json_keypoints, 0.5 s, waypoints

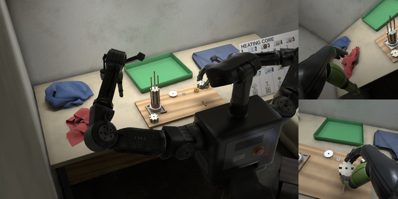R 492 -119 134, 5 50 -86, 99 -10 -1, 38, tips 15 20 124, 24 73 125, 6 73 125, -10 41 57, -21 40 52. L 377 353 328, 0 0 -100, -100 0 0, 96, tips 15 12 123, 21 -106 124, 4 -106 125, -13 -107 122, -28 -104 102. Base. Camera -787 631 1180, 74 -27 -62, -37 -93 -4
{"right": {"points": [486.1, -179.1, 237.4, 462.9, -116.0, 133.8, 520.8, -122.1, 133.5], "thumb": [15.1, 19.9, 124.2], "index": [24.1, 73.0, 125.3], "middle": [6.3, 73.5, 125.1], "ring": [-9.7, 40.5, 57.5], "little": [-21.4, 40.5, 52.2]}, "left": {"points": [377.4, 353.3, 447.7, 319.3, 353.1, 327.8, 435.3, 353.3, 327.6], "thumb": [15.0, 12.0, 123.1], "index": [21.1, -105.6, 124.2], "middle": [4.0, -106.2, 125.3], "ring": [-12.6, -106.9, 121.5], "little": [-28.2, -104.4, 102.2]}, "base": [0.0, 0.0, 0.000]}

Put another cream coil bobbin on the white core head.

{"right": {"points": [479.5, -83.5, 324.1, 469.3, -20.8, 220.0, 511.8, -29.2, 219.8], "thumb": [18.5, 53.6, 113.2], "index": [21.9, 55.5, 121.1], "middle": [5.9, 55.7, 119.1], "ring": [-10.7, 42.2, 55.7], "little": [-21.4, 41.5, 51.2]}, "left": {"points": [377.6, 354.0, 447.4, 319.5, 353.7, 327.4, 435.5, 353.8, 327.3]}, "base": [0.0, 0.1, 0.000]}
